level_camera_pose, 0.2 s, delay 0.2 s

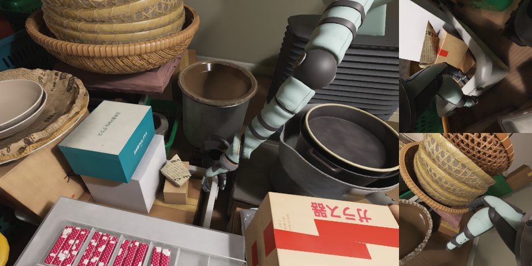R 111 64 921, 0 100 0, -98 0 19, 81, tips 13 -10 103, 18 89 104, 3 90 105. L 87 669 374, 13 93 -35, 99 -14 0, 35, tips 13 -12 104, 19 -59 107, 4 -61 105. Camera 921, 3 72 70, 100 -5 0
R528516480500600500402500519081t500500500i500500500m500500500 L522667344513593465599486500035t500500500i500500500m500500500

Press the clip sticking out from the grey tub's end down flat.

L524651347513593465599486501076t500520500i499474499m500477500
